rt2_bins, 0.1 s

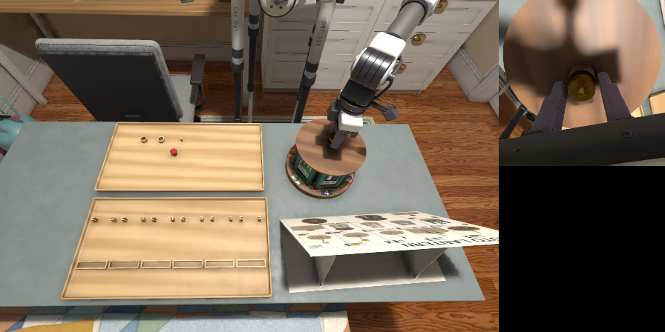R 555 248 971, 0 0 -100, 100 9 0, 38. Base. Camera 1018 111 1509, -50 -11 -86, -25 97 2

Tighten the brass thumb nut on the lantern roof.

0 128 128 128 128 128 170 168 128 128 128
